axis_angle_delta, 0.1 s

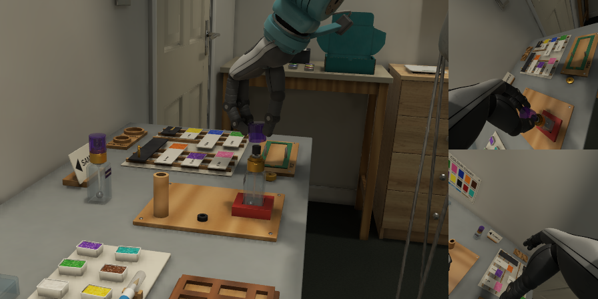R 469 -21 361, 0 0 -100, 100 0 0, 96, tips 15 -12 123, 21 106 124, 4 106 125. L 396 120 146, -9 2 -100, -95 31 9, 19, tips 14 -29 124, 24 -63 125, 7 -63 125. Camera 223 833 332, 29 -91 -29, -95 -31 4

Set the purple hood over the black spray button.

left position: 0.0 0.0 0.0; gripper: 0.4; thumb: 0.3 -1.5 -0.4; index: -0.2 0.7 -0.2; middle: -0.1 0.7 -0.3
